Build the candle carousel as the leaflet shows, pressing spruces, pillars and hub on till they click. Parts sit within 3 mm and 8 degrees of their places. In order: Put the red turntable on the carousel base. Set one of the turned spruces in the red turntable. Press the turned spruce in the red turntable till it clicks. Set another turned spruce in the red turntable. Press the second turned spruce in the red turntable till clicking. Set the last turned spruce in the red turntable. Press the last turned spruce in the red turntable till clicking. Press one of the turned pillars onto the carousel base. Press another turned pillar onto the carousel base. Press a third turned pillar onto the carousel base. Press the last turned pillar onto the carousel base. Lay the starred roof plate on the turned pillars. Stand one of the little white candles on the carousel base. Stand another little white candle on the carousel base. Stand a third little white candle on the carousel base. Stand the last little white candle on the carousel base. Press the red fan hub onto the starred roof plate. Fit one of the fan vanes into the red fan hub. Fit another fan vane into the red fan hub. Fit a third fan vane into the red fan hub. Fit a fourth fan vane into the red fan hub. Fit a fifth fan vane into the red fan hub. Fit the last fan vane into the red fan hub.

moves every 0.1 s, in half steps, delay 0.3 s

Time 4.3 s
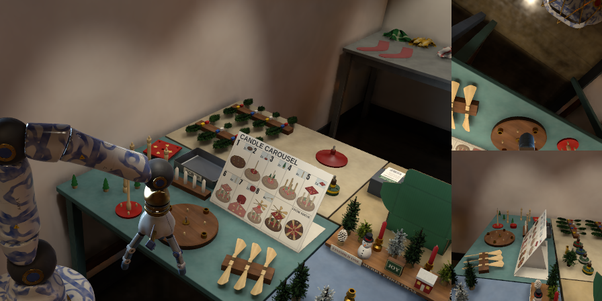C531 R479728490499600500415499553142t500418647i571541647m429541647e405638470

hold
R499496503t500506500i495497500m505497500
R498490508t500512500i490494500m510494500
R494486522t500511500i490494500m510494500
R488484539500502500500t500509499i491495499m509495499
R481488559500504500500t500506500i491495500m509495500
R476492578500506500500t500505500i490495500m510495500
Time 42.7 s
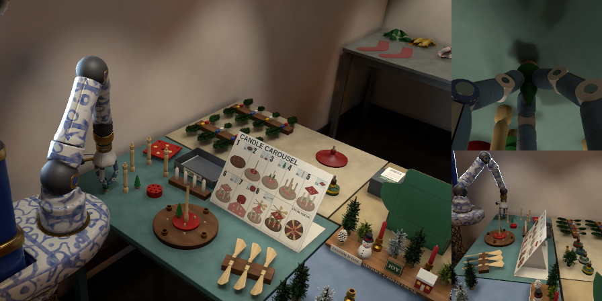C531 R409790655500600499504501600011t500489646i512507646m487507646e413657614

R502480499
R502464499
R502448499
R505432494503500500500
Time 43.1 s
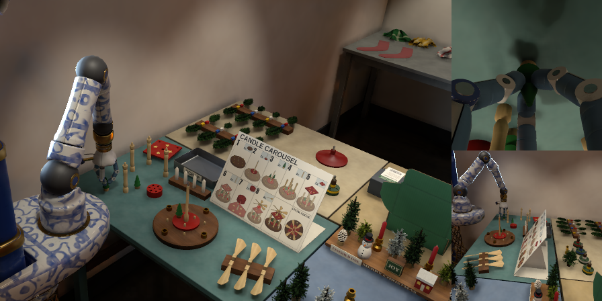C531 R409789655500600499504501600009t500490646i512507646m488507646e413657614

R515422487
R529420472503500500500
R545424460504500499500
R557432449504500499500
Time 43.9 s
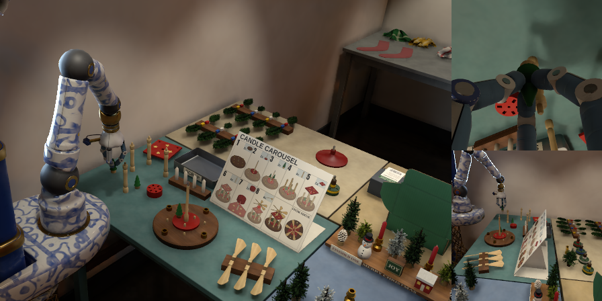C531 R418762647500600504504496600009t500490646i512507646m488507646e409642586

R579474432503500498500
R579480432504500499500
R579484432504502499500
R581490434503502498500
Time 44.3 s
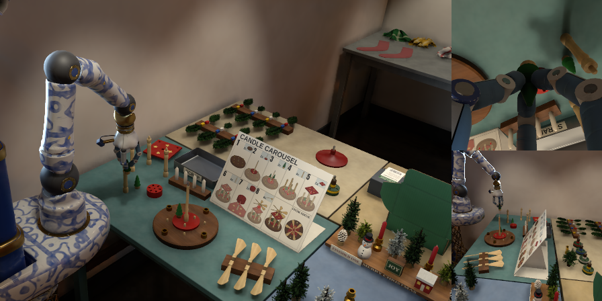C531 R436752631500600508505492600009t500490646i512507646m488507646e403639572

R582496436503500498500
R583502434503500500500
R585508433503502500500
R586516438503502498500
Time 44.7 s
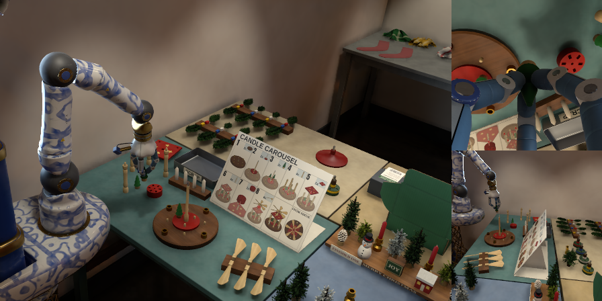C531 R454749616500599513505487599009t500490646i512507646m488507646e402638567

R584522442503500498500
R583534447503500498500
R578546458503502498500
R563554474
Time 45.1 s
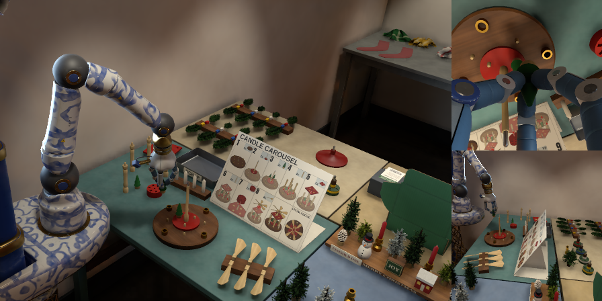C531 R472751603499599517506484598009t500490646i512507646m488507646e410639569

R549560489502500499500m516492491e571528505
R531560505e561526505
R518560514
R507550517
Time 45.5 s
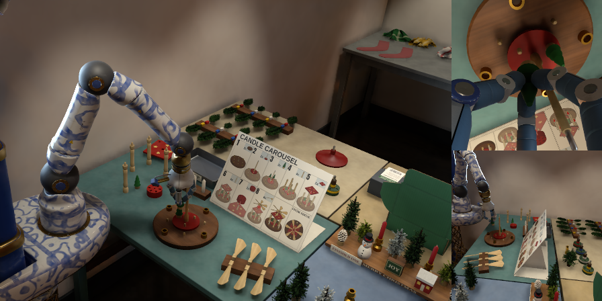C531 R487761595499598519506481598009t500490646i512507646m488507646e427644572

R503536510
R499522506
R500512503
R498506501
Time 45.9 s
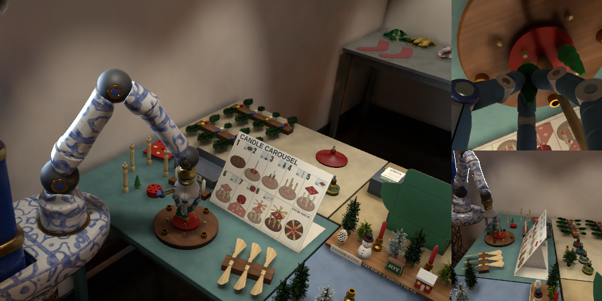C531 R491772597499598519506481598009t500490646i512507646m488507646e438649574

hold
R500500500
hold
hold
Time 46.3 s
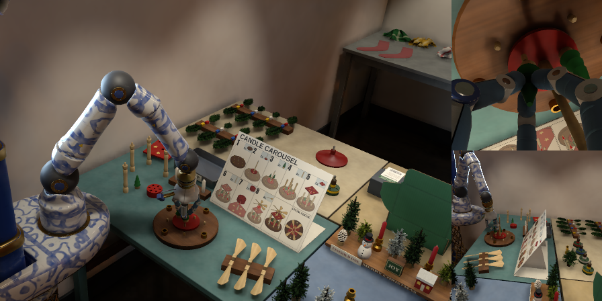C531 R491776598500598519506481598009t500490646i512507646m488507646e441651574

R499506498i484492491
R500512497
R502512499
R500510500
R500510500
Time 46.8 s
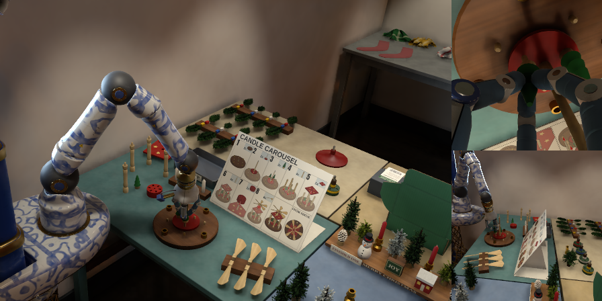C531 R491777598500598519506481598009t500490646i512507646m488507646e441651574

R500510500
R500508500
R499508498
hold
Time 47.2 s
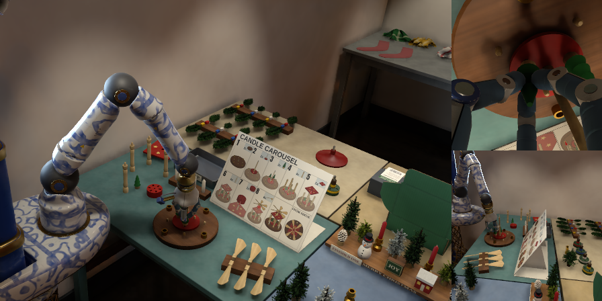C531 R491780597500598519506481598009t500490645i512507646m488507646e443652574

hold
R500500500
hold
Rt500508496i488494494m512494494
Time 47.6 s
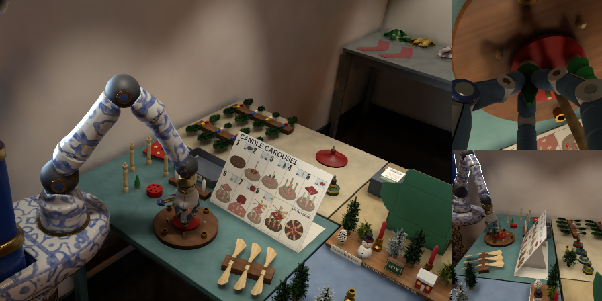C531 R491781597500598519506481598009t500490645i512507646m488507646e444653574

Rt500503499i496498498m504498498
Rt500499500i501500500m499500500
Rt500499500i501501500m499501500
Rt500498500i501501500m499501500
Rt500498500i502501500m498501500
Rt500496500i503502500m497502500
Ri503502500
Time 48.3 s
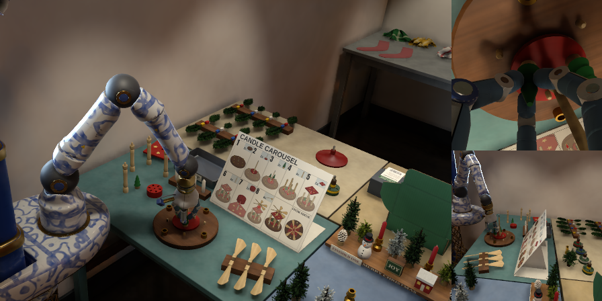C531 R491781597500598519506481598013t500488646i513508646m486508646e444653574

Rt500496500i502501500
Rt500497500
R500498500t500497500
R501492502502500499500
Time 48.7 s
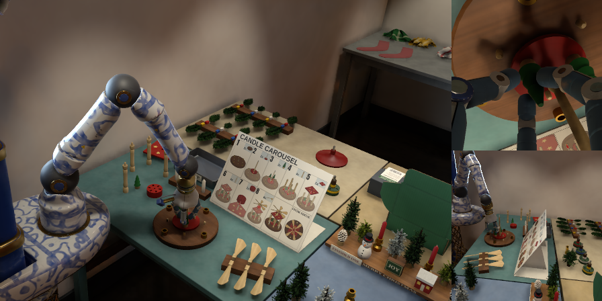C531 R491781597500598519506481598020t500484646i516510646m483510646e444653574

R500484503504500499500
R500472503510500500500
R501464504513500501500
R501468504510500500500
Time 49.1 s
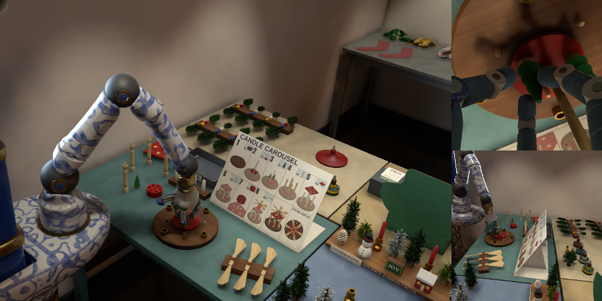C531 R491780598500598520506480598023t500481646i517510646m483510646e444653574

R501478504507500500500
hold
R500498500
hold
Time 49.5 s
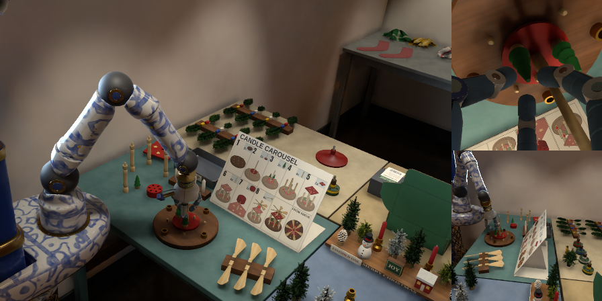C531 R491773599500596528506472596023t500481646i517510646m483510646e440650570

hold
Rt500504500i496498500m504498500
hold
Ri496497500m504498500
Rt500504500i496497500m504497500
Ri496497500m504497500
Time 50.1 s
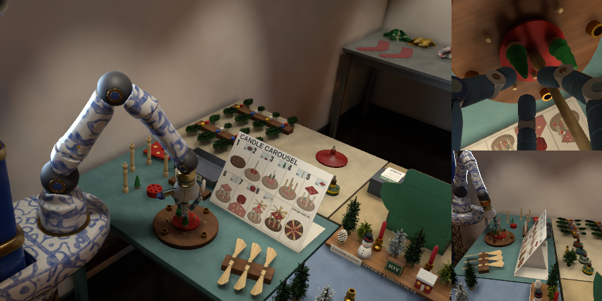C531 R491772599500596529506471596022t500482646i516510646m483510646e439650569

R502502499t500504501i496498500m504497500
Rt500504501i496498500m504498500
R500502500t500504500i496498500m504498500
Rt500506500i496497500m505498500
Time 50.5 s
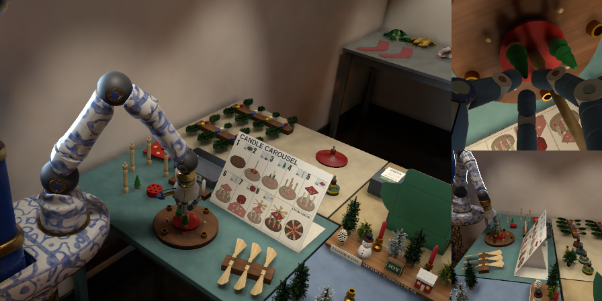C531 R491772599500596529506471596010t500487646i511506647m488507647e439650569

R500502500t500505500i496497500m505497500
R500504500t500505497i493496496m507496496
R500506500t500505497i493496496m507496496
R500510500t500506497
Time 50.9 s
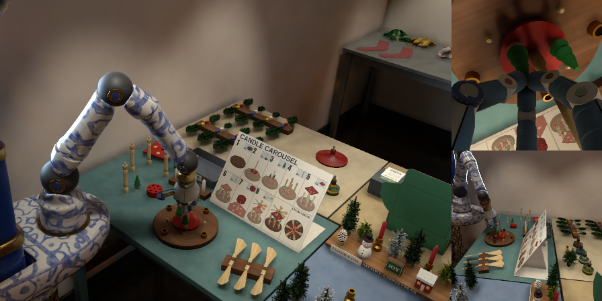C531 R491773599500596529506471596001t500492647i507504647m493504647e440650569

R500512500
R500514500
R498520501t500507497i491494496m508495496
R498526501
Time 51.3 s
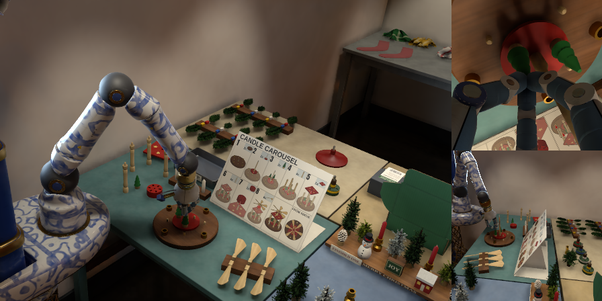C531 R491774599500596529506471596000t500493647i506504647m494504647e441650569

R500532503500500500500i492495496
Rm508495496
hold
R498520504
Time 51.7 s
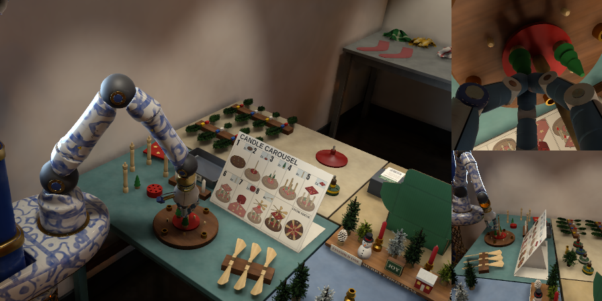C531 R491776598501596529506471595000t500495646i505504646m495503646e442651569

R498506504
R498496504
R498488504
R500488503
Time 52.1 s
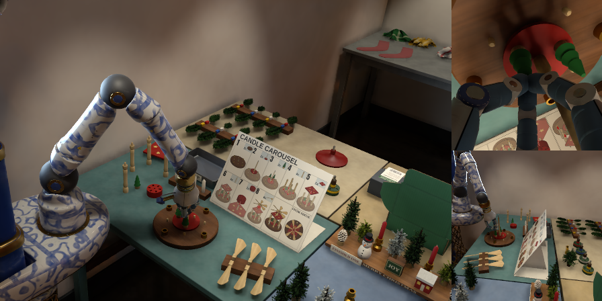C531 R491776598502596530506470595000t500495646i505504646m495504646e442651568

Ri491494495m509494495
Rt500508496i489493494m511494494
Rt500509495i488493493m512493493
R500498500m512493492
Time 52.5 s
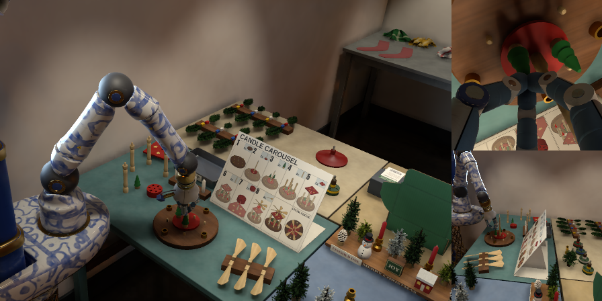C531 R491774599501596529506471596000t500494647i506504647m494504647e440650569

R500492497t500501497i496497495m504497495
R500482493t500486500i510506499m490506499
R498468484t500477500i520512500m480512500
R498454474t500479500i520512501m481512501
R497440465498502501500
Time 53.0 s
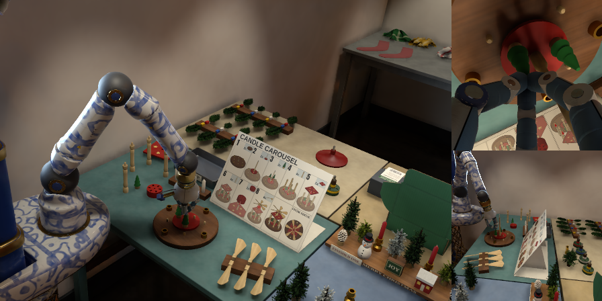C531 R491773599501596529506471596000t500493647i506503647m494503647e440650569

R496432461496504501500t500496500i506503500
R492434471494504502500
R483444487494504502500
R473456507494504502500
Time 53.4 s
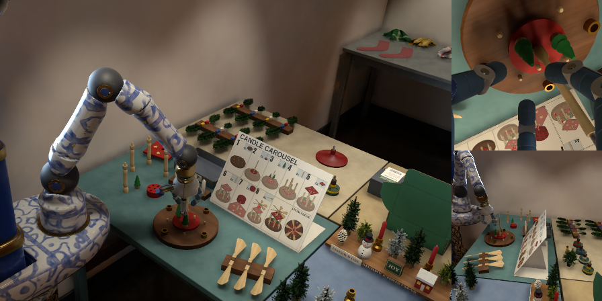C531 R491763593501596528507472596042t500470646i525515647m475514647e432646567

R463468527495502504500
R452482550494504502500
R445494570494506502500
R440502581492506503500
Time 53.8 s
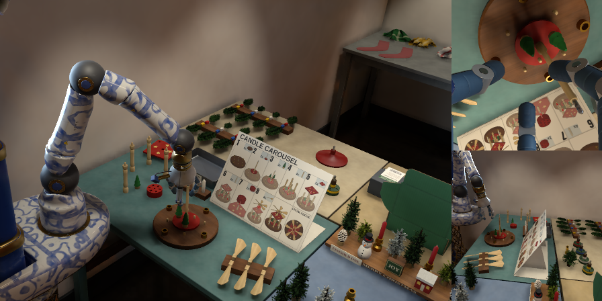C531 R488751589501597525510475596046t500469647i527515647m473516647e421641566

R441512585492506503500
R444520586492506503500
R446524586491506501500
R446528589491506501500
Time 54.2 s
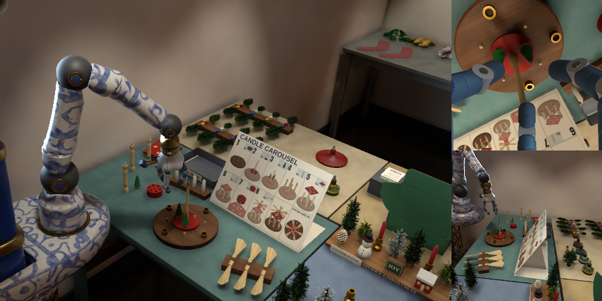C531 R475748604501598519514481597046t500469647i527515647m473516647e412640568

R447530588494508502500
R450534584494508502500
R450536584494508502500
R450538584494506502500
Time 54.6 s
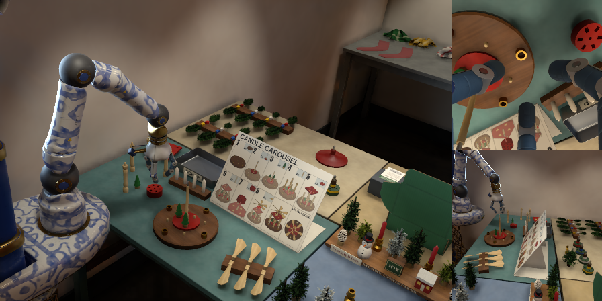C531 R464753620500599512518488598046t500469647i527516647m473516647e414640574

R451542582493506500500
R454544583493506500500
R454546580494506502500
R461546568496506501500
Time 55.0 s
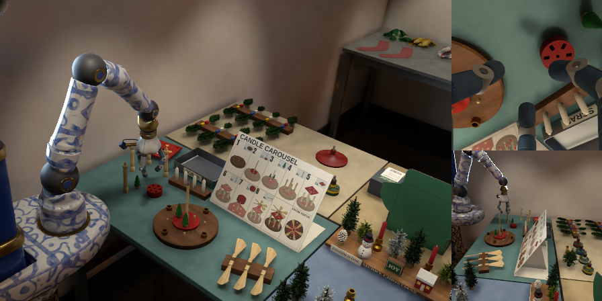C531 R453760639500600506524494597046t500469647i527515647m473516647e419644586

R468542555
R478534538
R486528522
R494520512
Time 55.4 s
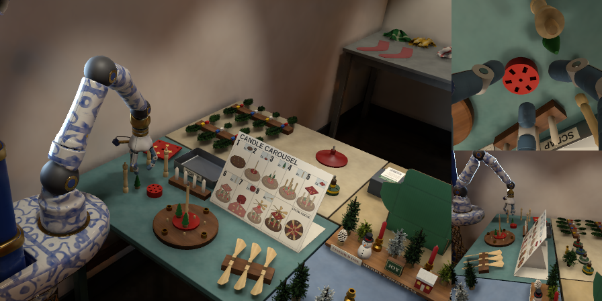C531 R442772658499600499529501596046t500469647i527515647m473516647e422652603

R496512505
R500506500
R502502499
hold
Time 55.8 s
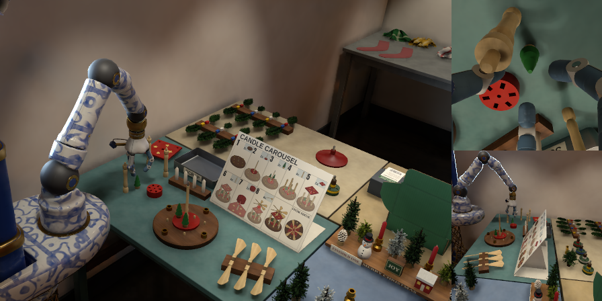C531 R438778664500600499529501596046t500469647i527515647m473516647e423657610

hold
R500510500t500503500i497499500m503498500
R500522500t500505500i495497500m505497500
R498532501t500506500
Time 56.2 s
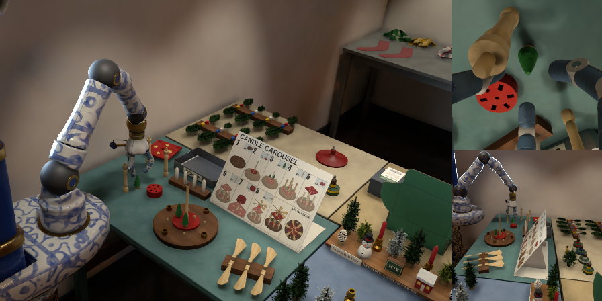C531 R438779664500600500529501596046t500469647i527515647m473516647e423657610

R498536501t500505500i495497500m505497500
R500532500t500505500i495497500m505497500
R500526500500502500500t500505500i495497500m505497500
R499518498t500505500i495497500m505497500
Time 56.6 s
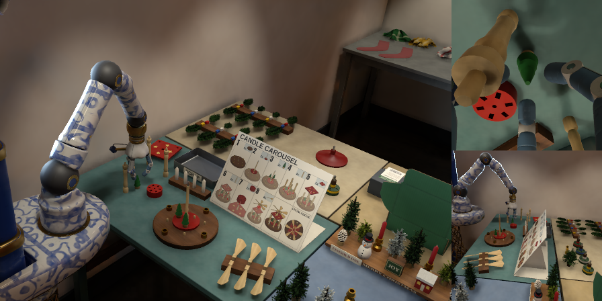C531 R438784664500600499529501596037t500474647i523513647m477513647e424659612

R500512500500500500500t500505500i495497500m505497500
Rt500505500i495497500m505497500
R500502500t500505500i495497500m505497500
Rt500505500i495497500m505497500
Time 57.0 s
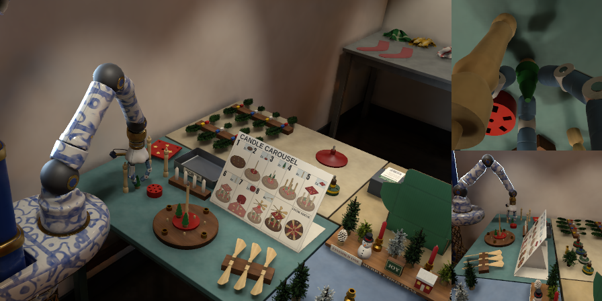C531 R438790664500600499530501595022t500481647i517510647m483510647e425662616

Rt500505500i497498500
Rt500503498i495497497m505497497
Rt500508495i489494493m511493493
Rt500512493i483491489m517490489
